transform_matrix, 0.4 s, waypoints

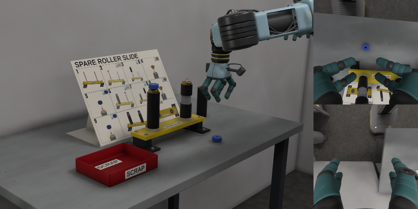R 367 -300 316, 0 0 -100, 0 100 0, 112, tips 19 -66 131, 19 66 131, -19 66 131, -19 -66 131. L 368 264 143, 1 0 -100, -5 100 0, 38, tips 19 27 111, 19 -27 111, -19 -27 111, -19 27 111. Base. Camera -435 1472 523, 64 -72 -27, -74 -67 2
right matrix: -1.000 0.000 -0.002 0.367 0.000 1.000 0.001 -0.300 0.002 0.001 -1.000 0.316; gripper: 0.112; thumb: 0.019 -0.066 0.131; index: 0.019 0.066 0.131; middle: -0.019 0.066 0.131; ring: -0.019 -0.066 0.131
left matrix: -0.998 -0.054 0.011 0.368 -0.054 0.999 -0.002 0.264 -0.011 -0.003 -1.000 0.143; gripper: 0.038; thumb: 0.019 0.027 0.111; index: 0.019 -0.027 0.111; middle: -0.019 -0.027 0.111; ring: -0.019 0.027 0.111
base: 0.000 0.000 0.000

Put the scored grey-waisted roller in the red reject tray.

right matrix: -1.000 -0.001 -0.001 0.368 -0.001 1.000 0.001 -0.300 0.001 0.001 -1.000 0.316
left matrix: -0.999 -0.053 0.002 0.442 -0.053 0.999 -0.002 0.262 -0.001 -0.002 -1.000 0.220; thumb: 0.019 0.027 0.112; ring: -0.019 0.027 0.112
